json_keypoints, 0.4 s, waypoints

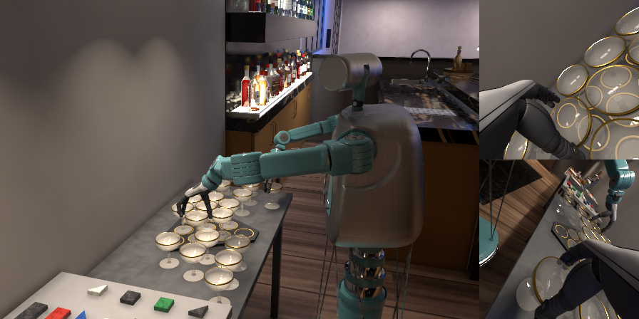R 415 -292 106, 1 0 -100, 26 96 0, 81, tips 15 -2 125, 21 94 126, 4 94 125. L 622 103 122, -1 1 -100, -100 -7 1, 94, tips 15 7 124, 21 -101 125, 4 -101 125. Base. Camera 81 1377 783, 27 -91 -31, -96 -28 1
{"right": {"points": [413.8, -292.1, 226.2, 401.5, -341.2, 106.3, 428.0, -243.8, 106.2], "thumb": [15.1, -2.2, 125.2], "index": [20.8, 94.1, 125.9], "middle": [4.3, 93.6, 125.5]}, "left": {"points": [622.3, 101.1, 241.8, 564.9, 98.7, 122.1, 678.3, 106.6, 121.6], "thumb": [15.1, 7.5, 124.1], "index": [21.1, -101.3, 125.0], "middle": [3.7, -101.1, 125.4]}, "base": [0.0, 0.0, 0.000]}

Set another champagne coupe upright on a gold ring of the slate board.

{"right": {"points": [419.2, -253.1, 261.5, 409.4, -295.1, 141.6, 430.5, -211.7, 141.5], "thumb": [15.0, 8.3, 126.9], "index": [20.3, 86.2, 126.7], "middle": [4.4, 89.6, 125.4]}, "left": {"points": [625.5, 118.7, 273.6, 566.6, 115.3, 154.1, 682.3, 123.3, 153.1], "thumb": [15.1, 9.5, 124.1], "index": [21.1, -102.3, 125.0], "middle": [3.7, -103.1, 125.4]}, "base": [0.2, 0.0, 0.000]}
